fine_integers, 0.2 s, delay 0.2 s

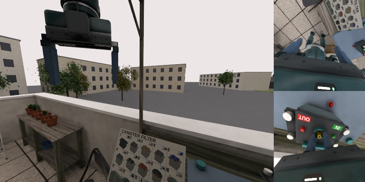R 182 -750 216, 17 -5 -98, 26 97 0, 24. L 352 21 607, 0 0 -100, 0 -100 0, 110. Base. Camera 118 -27 608, 95 -29 -14, -29 -96 0
18167,-75035,21587,3836,29404,-375,2411,35176,2057,60678,31405,1,25,11000,0,0,0

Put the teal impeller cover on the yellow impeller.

21020,-73724,25841,1818,29726,-158,6750,35178,2040,60673,31407,0,25,11000,-13,-10,2
